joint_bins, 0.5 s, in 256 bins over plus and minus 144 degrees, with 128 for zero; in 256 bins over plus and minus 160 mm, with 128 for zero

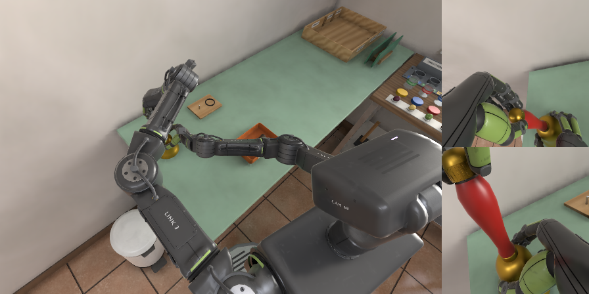R joints 61 1 -74 68 5 -53 128, 645 138 61, 40 69 -60, 87 -49 1, 55, tips 15 10 124, 24 78 126, 6 82 125, -10 42 56, -22 42 51. L joints 97 15 -85 64 55 -98 87, 644 134 214, 1 0 -100, -74 -68 -1, 18, tips 16 -30 124, 21 -62 125, 4 -64 125, -13 -57 121, -28 -58 110. Torso joints 413. Base. Camera 56 287 855, 47 -34 -82, -51 -86 7

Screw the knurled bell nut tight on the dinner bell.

128 128 128 128 128 128 128 108 129 129 129 128 128 128 128 129 129 128 128 128 128 128 128 124 141 134 136 142 151 78 3 128 124 127 127 131 127 128 130 128 128 128 128 128 128 128 128 128 128 128
